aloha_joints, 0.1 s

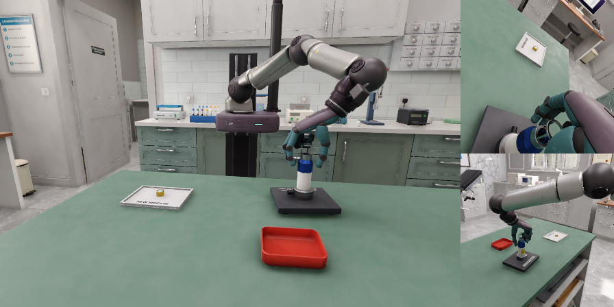R joints -46 68 -40 48 5 92 121, 607 210 958, 0 -1 -100, -18 -98 1, 46, tips 15 16 124, 24 78 125, 6 77 125, -10 40 66, -21 39 59. Torso joints 720. Camera 1222 89 1131, -96 -11 -25, -11 99 1
[-0.797, 1.189, -0.697, 0.841, 0.094, 1.600, 2.105, 0.48, 0.015, 0.016, 0.124, 0.024, 0.078, 0.125, 0.006, 0.077, 0.125, -0.010, 0.040, 0.066, -0.021, 0.039, 0.059, 0.720]

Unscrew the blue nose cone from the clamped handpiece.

[-0.790, 1.199, -0.695, 0.831, 0.102, 1.609, 2.118, 0.48, 0.015, 0.016, 0.124, 0.024, 0.078, 0.125, 0.006, 0.077, 0.126, -0.010, 0.040, 0.066, -0.021, 0.039, 0.059, 0.720]
